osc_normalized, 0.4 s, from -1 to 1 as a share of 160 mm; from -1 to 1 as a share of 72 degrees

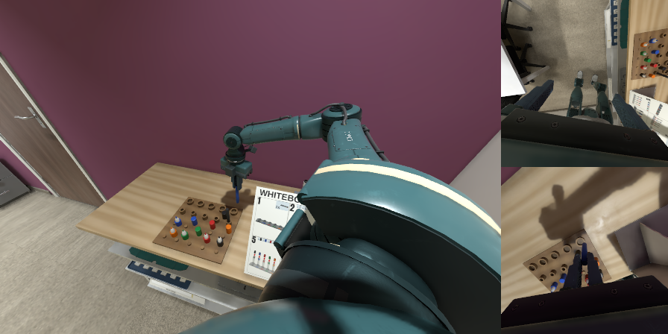R 427 -423 175, 1 1 -100, -99 -11 -1, 12. L 393 140 443, 0 0 -100, 0 -100 0, 110. Base. Head -52 36. Camera 83 -69 624, 50 -64 -59, -79 -62 0

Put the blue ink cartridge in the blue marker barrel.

[-0.453, -0.517, 0.131, 0.000, 0.000, 0.000, 0.86, 0.000, 0.000, 0.000, 0.000, 0.000, 0.000, -1.00, 0.000, 0.000, 0.000, 0.000, 0.000]
